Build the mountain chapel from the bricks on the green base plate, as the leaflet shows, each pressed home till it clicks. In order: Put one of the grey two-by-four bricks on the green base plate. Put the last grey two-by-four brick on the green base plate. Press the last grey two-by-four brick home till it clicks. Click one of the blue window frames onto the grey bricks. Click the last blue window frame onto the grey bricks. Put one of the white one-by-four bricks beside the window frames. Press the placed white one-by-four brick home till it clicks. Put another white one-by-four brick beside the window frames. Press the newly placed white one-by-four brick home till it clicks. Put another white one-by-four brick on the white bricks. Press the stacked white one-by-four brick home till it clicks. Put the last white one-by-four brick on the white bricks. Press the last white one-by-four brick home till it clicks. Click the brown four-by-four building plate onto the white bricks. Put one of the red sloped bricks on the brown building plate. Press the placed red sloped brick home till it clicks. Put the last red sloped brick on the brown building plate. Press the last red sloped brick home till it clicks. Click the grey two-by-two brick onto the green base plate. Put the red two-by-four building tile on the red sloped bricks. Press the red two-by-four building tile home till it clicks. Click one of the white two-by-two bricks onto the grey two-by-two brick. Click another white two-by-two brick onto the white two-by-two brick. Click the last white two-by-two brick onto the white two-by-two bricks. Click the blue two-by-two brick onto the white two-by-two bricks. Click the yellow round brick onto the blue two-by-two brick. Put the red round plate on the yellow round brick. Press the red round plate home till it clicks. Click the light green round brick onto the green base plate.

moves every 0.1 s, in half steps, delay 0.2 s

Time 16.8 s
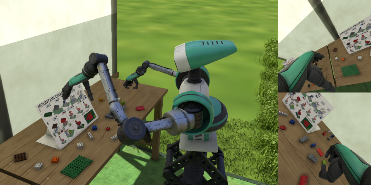C525 R490710704499600500400499505013t517527606i517567608m506543574r490540566l479539560e594676682 L441640524501600500599499485096t515512623i521394624m504394625r487393622l472396602e504646469

B498471586
B498472583
B498473580
B498474576
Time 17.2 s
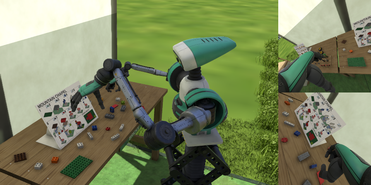C525 R460710689499600500402499480013t517527606i517567608m506543574r490540566l479539560e566676693 L457640502501600500600499510096t515512623i521394624m504394625r487393622l472396602e531647464

B497476572
B498478565
B498480558
B498483550
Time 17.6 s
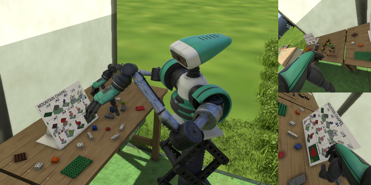C525 R439710671499600500408499462013t517527606i517567608m506543574r490540566l479539560e539676696 L472640487501600500596499529096t515512623i521394624m504394625r487393622l472396602e556647465

B498486543
B499489534
B499492525
B499495515
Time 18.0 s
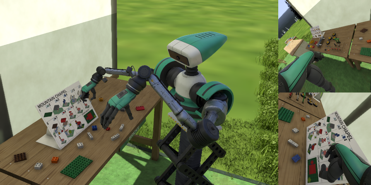C525 R425710654499600500415499447013t517527606i517567608m506543574r490540566l479539560e521676695 L487640478501600500590499544096t515512623i521394624m504394625r487393622l472396602e572647469

hold
hold
hold
hold
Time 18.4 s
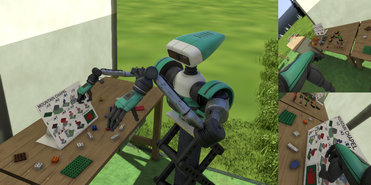C525 R420710647499600500419499442013t517527606i517567608m506543574r490540566l479539560e515676694 L494640475501600500587499550096t515512623i521394624m504394625r487393622l472396602e577647471

hold
hold
R516494512500496500500
R536494526500492500500
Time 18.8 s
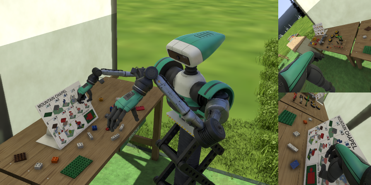C525 R420710647499600500418499442013t517527606i517567608m506543574r490540566l479539560e515677694 L494640475501600500587499549096t515512623i521394624m504394625r487393622l472396602e577646471

R559512544500482500500
R577534557500470500500
R586552566501460498500
R590560567501454498500
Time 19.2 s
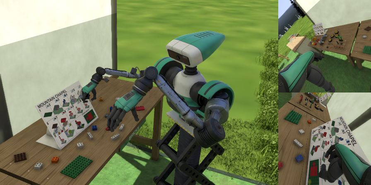C525 R426710652499600500422499437013t517527606i517567608m506543574r490540566l479539560e522681695 L493640475501600500587499549096t515512623i521394624m504394625r487393622l472396602e577646471

R590568567499452497500
R587574564499452497500
R573578555501458498500
R557580543500466500500
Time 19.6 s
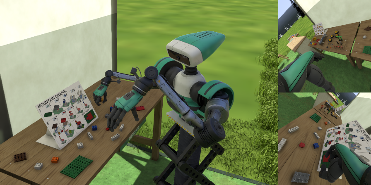C525 R447724667499600500447499415013t517527606i517567608m506543574r490540566l479539560e537690695 L494640475501600500587499549096t515512623i521394624m504394625r487393622l472396602e577646471

R534572525500478500500
R517558510
R505532503501496498500
R502512501
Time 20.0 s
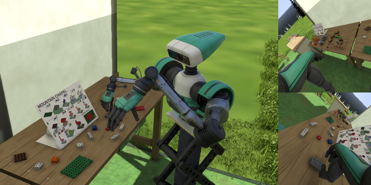C525 R457738674498600500465499406013t517527606i517567608m506543574r490540566l479539560e545693694 L494640475501600500587499549096t515512623i521394624m504394625r487393622l472396602e577647471

hold
hold
R496510498
R495520497500502500500
R495526497
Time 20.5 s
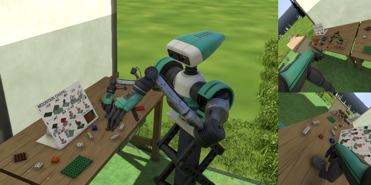C525 R457742675499600500467500406013t517527606i517567608m506543574r490540566l479539560e545693693 L494640475501600500587499549096t515512623i521394624m504394625r487393622l472396602e577646471

R498526499
R500522500
R500516500t500503500i500497500
R500510500t501505500i501495500
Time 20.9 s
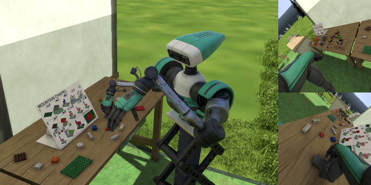C525 R456747674499600500466500406013t517527606i517567608m506543574r490540566l479539560e544694692 L493640475501600500587499549096t515512623i521394624m504394625r487393622l472396602e577646471

Ri501495500
R500502500t500503500i500495500
Rt500499499i500498499e500494504
Rt500503498i500496498m500500498r500500497l500500498
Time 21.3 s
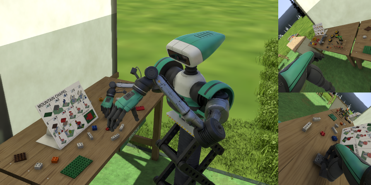C525 R456750674499600500466500406008t517530607i518564608m506543574r490540566l479539560e544695691 L494640475501600500587499549096t515512623i521394624m504394625r487393622l472396602e577646471

Rt501506496i501494496m500500497l501500497
Rt501504498i501496498m500500497r500500497
Rm500500497r500500497l501501497
R500494500t500504498i501495498m500500497r500500497
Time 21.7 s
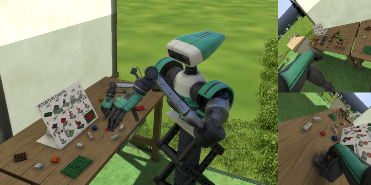C525 R456750674499600500466500406007t517530606i518562607m506543572r490540564l479539558e544694692 L494640475501600500587499549096t515512623i521394624m504394625r487393622l472396602e577646471

R497470496498502499500t500506498i501493498m500500497r500500497l500500498
R492444485500506500500i501492497m500500497r500500497l500500498
R473434454500516500500
R454438420500526500500m500500497r500501497l500501498
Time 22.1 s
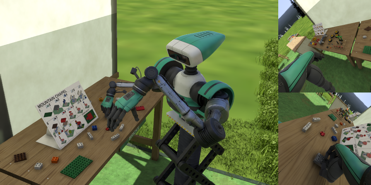C525 R456748674499600500466499406007t518531606i518562608m506543569r490540561l479540555e544694692 L493640475501600500587499549096t515512623i521394624m504394625r487393622l472396602e577646471

R439454395500534500500
R431472385500542500500t500507496m500500497l500501498
R429488380499546502500t501508496i502491496m500501498r500501499
R430494378499550502500
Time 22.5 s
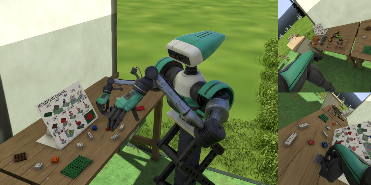C525 R448736660500600500451500413007t518530607i518562608m506543565r490541558l478541553e539693692 L494640475501600500587499549096t515512623i521394624m504394625r487393622l472396602e577646471

R435496376499552502500m500501499r500501499l500501499
R440498371499554502500m500501499r499501499
R448500368499556502500e434540420
R454502365501558503500e439548395
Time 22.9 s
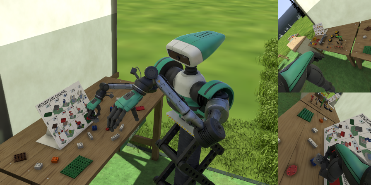C525 R434734635500600500425500434007t518531607i518562608m506544563r490542557l478541551e527695687 L493640475501600500587499549096t515512623i521394624m504394625r487393622l472396602e577646471

R465502361501558503500e444548376
R473498358501558503500
R483500359500556500500
R489498357500554500500
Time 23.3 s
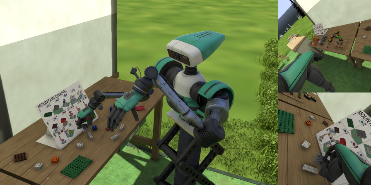C525 R424734608500600499405500468008t518531607i518562608m506545562r490542556l478542551e513703667 L493640475501600500587499549096t515512623i521394624m504394625r487393622l472396602e577646471

R498500357502552501500
R503500355501550503500
R508504353502546501500e464454367
R507510359500544500500e459432376
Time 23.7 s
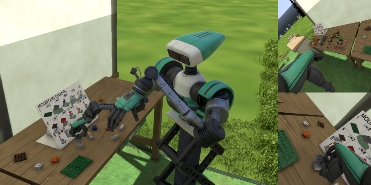C525 R421734583500600498400500502008t518531607i518562608m506545562r490542556l478542551e505706638 L493640475501600500587499549096t515512623i521394624m504394625r487393622l472396602e577646471

R503522382502538501500e477430381
R505536401499530502500e501432383
R506548436499518502500e505450420
R505548471e501470461
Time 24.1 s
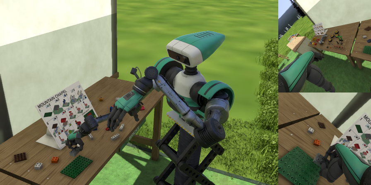C525 R422735554500600499406501534008t518531607i518562608m506545562r490542556l478542551e499695611 L494640475501600500587499549096t515512623i521394624m504394625r487393622l472396602e577647471

R501536498498502499500e498492490
R499514502e498498499
Rt500507497i501492496r500501500e499502502
R502502501500500500500t500504498i501494497
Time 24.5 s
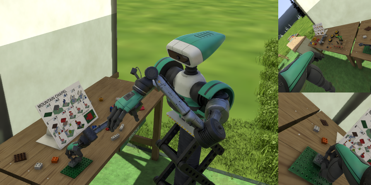C525 R423744543499600499410500544008t518531607i518562608m506545562r490542556l478542551e499687599 L494640474501600500587499549096t515512623i521394624m504394625r487393622l472396602e577646471

Ri501495497m500500501l501499501
Rm500500502r500500501
R501500498
R502502496500498500500r500499501l500500501
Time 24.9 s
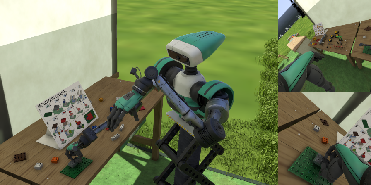C525 R423745543499600499410500544008t518531607i518562608m506545562r490543556l478542551e499687600 L493640475501600500587499549096t515512623i521394624m504394625r487393622l472396602e577646471

R502504496e495498502
R502508501e494498504
R499514502e496498503
R501518503e501498498
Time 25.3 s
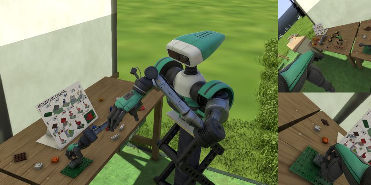C525 R423745542500600499410500543008t518531607i518562608m506545564r490542557l478541552e499687599 L493640475501600500587499549096t515512623i521394624m504394625r487393622l472396602e577646471

R502524505i501494498
R502530505t500505498i501493498r500501499
R504538506t500506498i501492498m500500499l501500499
R503544508t500507498
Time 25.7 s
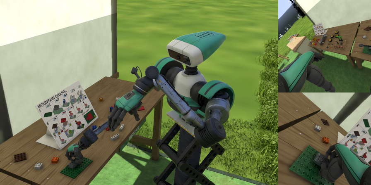C525 R423747542498600498410499543008t518531606i518563607m506545564r490542557l478541552e498686600 L494640475500600500587499549096t515512623i521394624m504394625r487393622l472396602e577646471

R503544508t500508498i501491498
Ri501490498m500500499r500500499
Rt501508498
hold
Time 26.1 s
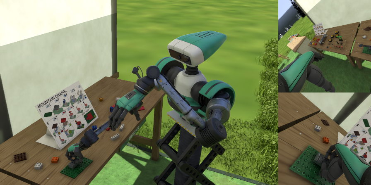C525 R423747542497600497410499543008t517531605i518563606m506545563r490543557l479541551e499686599 L495640475500600500587500549096t515512623i521394624m504394625r487393622l472396602e577646471

hold
R502546510
R502550510e501500498
R502550510500500487500e494492499
R502548510496500480500
R502548510501500489500
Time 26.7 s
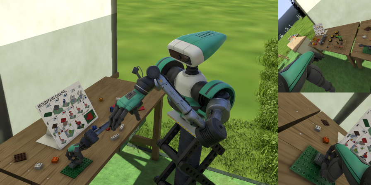C525 R423747542497600497410498543008t517531605i518563606m506545563r490543556l479541551e498686600 L495640475500600500587500549096t515512623i521394624m504394625r487393622l472396602e577647471

R505548509507502503500
R505548507512502512500
R505548507514502513500
R503548508508500502500
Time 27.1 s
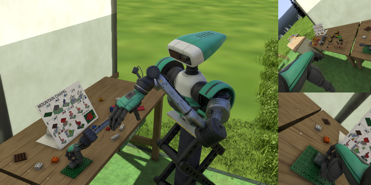C525 R423747542499600496410501543008t518531605i518563605m506545563r490543556l479541551e497685600 L495640475500600500587500549096t515512623i521394624m504394625r487393622l472396602e577647471

R501548512500500487500
R501548512497500483500
hold
hold
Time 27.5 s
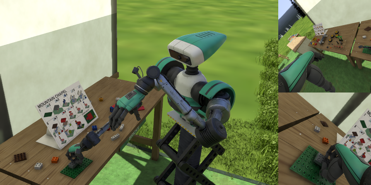C525 R423747542493600500410493543008t517532604i518564606m506545563r490543556l479541551e498686600 L495640475500600500587500549096t515512623i521394624m504394625r487393622l472396602e577647471

R502550510
R502552510502500492500
R502552510499500484500
R501550512495500478500
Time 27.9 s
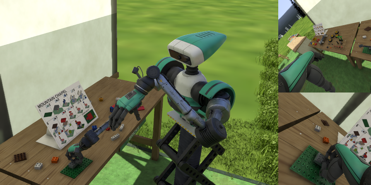C525 R423747542496600498410497543008t517531604i518564605m506545563r490543556l479541551e497686600 L495639475500600500587500549096t515512623i521394624m504394625r487393622l472396602e577647471

R502552510502502487500
R505552509509502504500
R505552507514502513500
R505550509514500513500
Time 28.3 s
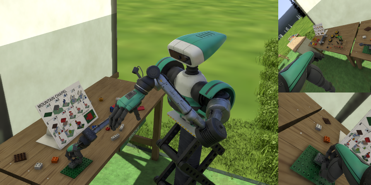C525 R423747542502600495410504543009t518530605i518563604m506545563r490543556l479541551e497685600 L495639475500600500587500549096t515512623i521394624m504394625r487393622l472396602e577647471

R504552511505500498500
R501552512499500484500
R501552512497500483500
hold
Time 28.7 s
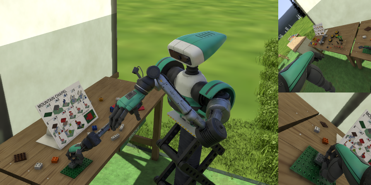C525 R423747542492600500410493543008t517532603i518565606m506545563r490543556l479541551e498687600 L495640475500600500587500549096t515512623i521394624m504394625r487393622l472396602e577647471

hold
R501538507
R499522506
R500512504503502493500
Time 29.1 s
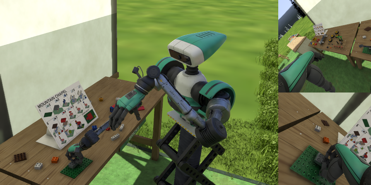C525 R423747542496600497410497542008t518531604i518564605m506545563r490543556l479541551e498686601 L495639475500600500587500549096t515512623i521394624m504394625r487393622l472396602e577647471

R500502504
R500502504502502496500
Rl500501500
R501506503501502498500
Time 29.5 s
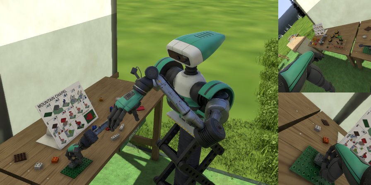C525 R423747542498600498410499543008t517531606i518562607m506545563r490543556l479541551e497686601 L494640475501600500587499549096t515512623i521394624m504394625r487393622l472396602e577647471

R501510503
R503516504
R503524504
R504532506
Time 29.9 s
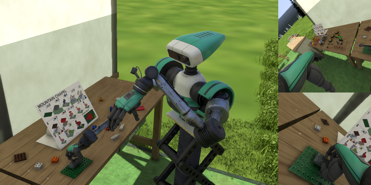C525 R423747542499600499410500544008t517531607i518562608m506545563r490543556l478542551e497685600 L494640475501600500587499549096t515512623i521394624m504394625r487393622l472396602e577646471

R504538506
R505546509
R505546509
R504548511
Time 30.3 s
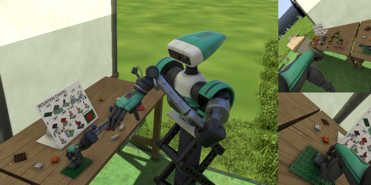C525 R423747542498600498410499544008t517531606i518563607m506545563r490543556l478542551e498685599 L494640475500600500587500549096t515512623i521394624m504394625r487393622l472396602e577646471

hold
hold
R501532507
R500516504t500506499i501492499
R500504504t500502500i500497500
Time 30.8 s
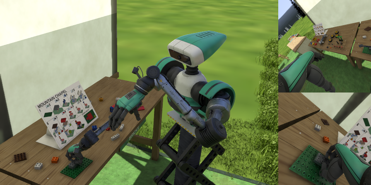C525 R423748542497600498410498544008t518531605i518563606m506545563r490543556l478542551e498685599 L495640475500600500587500549096t515512623i521394624m504394625r487393622l472396602e577647471

R499496502t500500499i500501499
R499494502t500499499i500502499
R502488501t500498500i500502499
R504464502500496500500t500498500
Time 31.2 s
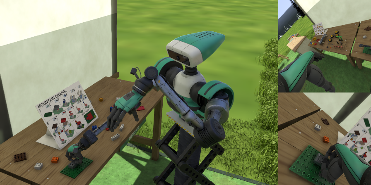C525 R423748543499600499410500544008t517531606i518563607m506545563r490543556l478542551e497686600 L493640475501600500587499549096t515512623i521394624m504394625r487393622l472396602e577647471

R502436505500492500500t500498500i500501501m500499505r500498503l500500502e482506538
R504406515500478500500t500498500i500502501m500498507r500498507l501498505e471512566
R508388530500462500500t499496501i499504501m500498508l501497504e468514591
R519384553500448500500t499491501i499509501m500500506r500500503l501498505e469516616
